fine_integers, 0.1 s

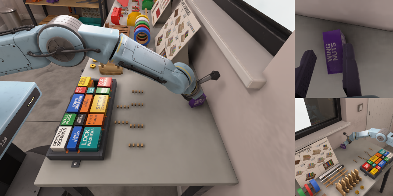R 885 135 72, 68 27 -68, 38 -93 1, 39. Base. Camera 631 -298 510, 5 69 -73, 100 -2 6
88480,13547,7165,-26998,-5289,-11801,3889,0,0,0

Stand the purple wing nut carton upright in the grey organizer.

88477,13549,5663,-27001,-5307,-11852,3888,5,1,-1
